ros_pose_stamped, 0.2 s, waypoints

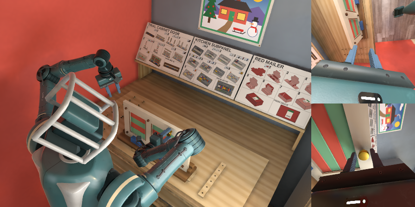R 511 -50 263, 100 1 1, -1 6 100, 41. L 408 217 449, 25 0 -97, -89 40 -23, 36. Base. Camera -256 -565 1154, 62 49 -61, 64 -77 3
right_pose: {position: {x: 0.5107, y: -0.0498, z: 0.2631}, orientation: {x: 0.478, y: 0.515, z: 0.489, w: 0.517}}
right_gripper: {position: 0.0412}
left_pose: {position: {x: 0.4076, y: 0.2167, z: 0.4485}, orientation: {x: -0.543, y: 0.831, z: -0.069, w: 0.102}}
left_gripper: {position: 0.0358}
base: {forward: 0.0000, left: 0.0000, turn_left: 0.000}

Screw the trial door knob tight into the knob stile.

right_pose: {position: {x: 0.5107, y: -0.0499, z: 0.2631}, orientation: {x: 0.392, y: 0.583, z: 0.406, w: 0.585}}
